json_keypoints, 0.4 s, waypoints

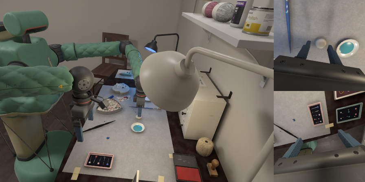R 557 -472 209, 0 0 -100, 0 -100 0, 110. L 760 -114 42, 0 0 -100, 0 -100 0, 52. Camera 764 -954 667, -3 87 -49, 100 7 6
{"right": {"points": [557.7, -472.5, 329.0, 557.3, -407.2, 209.1, 557.5, -537.2, 208.9]}, "left": {"points": [759.9, -114.3, 162.3, 759.7, -150.3, 42.2, 759.7, -77.9, 42.3]}}

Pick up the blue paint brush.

{"right": {"points": [557.2, -472.2, 329.1, 557.0, -407.0, 209.2, 557.1, -537.0, 209.0]}, "left": {"points": [800.5, -56.0, 191.4, 800.4, -92.0, 71.4, 800.4, -19.6, 71.5]}}
